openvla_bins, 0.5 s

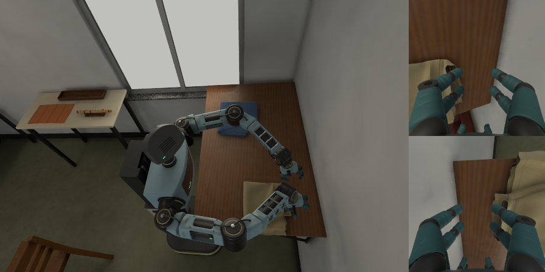R 463 346 1148, 50 48 72, -87 25 43, 47, tips 18 -32 131, 19 32 132, -19 32 131, -19 -32 132. L 477 215 1241, 49 56 67, 87 -25 -43, 48, tips 18 32 131, 19 -32 131, -19 -32 131, -19 32 131. Base. Camera 1326, -13 -57 -81

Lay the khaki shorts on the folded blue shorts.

93 136 129 127 121 136 118 128 127 128 128 129 128 128 130 128 128 127 128 94 131 133 130 121 134 118 128 130 128 128 126 128 128 127 128 128 129 128 128 128 128
